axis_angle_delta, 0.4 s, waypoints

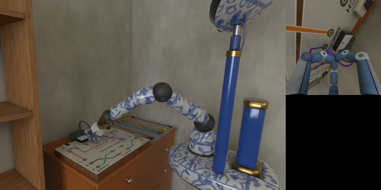R 658 293 979, 71 -13 -70, 69 -10 72, 2, tips 0 -5 129, 9 6 132, -8 7 132. Base. Camera -158 940 1439, 55 -81 -18, -82 -57 4

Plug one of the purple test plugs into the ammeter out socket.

position: 0.3 -0.2 -1.3; rotation: -0.39 0.89 -0.22 0.4; gripper: 0.0; thumb: 0.0 0.0 0.0; index: -0.8 -0.6 -0.5; middle: 0.8 -0.6 -0.5
base: 0.0 0.0 0.0
